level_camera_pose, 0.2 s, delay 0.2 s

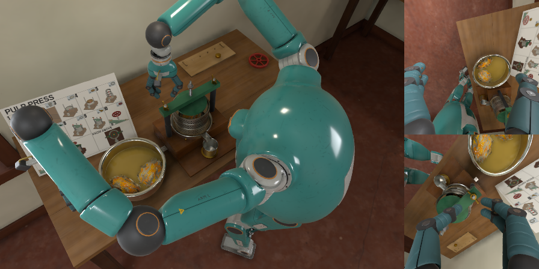R -112 763 685, -1 100 -1, -100 -1 6, 33, tips 0 -26 145, 12 25 146, -12 24 146. L -325 712 345, 0 100 0, -38 0 92, 126, tips 0 88 137, 12 -87 139, -12 -87 139. Base. Camera 1104, 2 83 56, 100 -2 0
R472691421499600499400499506033t500500500i500500500m500500500 L419678336500600500462500592126t500500500i500500500m500500500 B500500500

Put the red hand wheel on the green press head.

R477683430499600499408499539098t500466500i500538500m500538500 Lt500499501i500501500m500501500
